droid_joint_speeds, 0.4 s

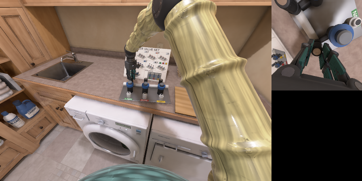R joints 133 -17 17 74 -1 -57 162, 840 115 102, 0 1 -100, -66 75 1, 27. Torso joints 661. Base. Camera 135 8 559, 76 7 -65, 10 -100 0

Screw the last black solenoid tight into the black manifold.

[0.00, 0.00, 0.00, 0.00, 0.00, -0.01, 0.00, 0.63, 0.000, 0.000, 0.000, 0.000]
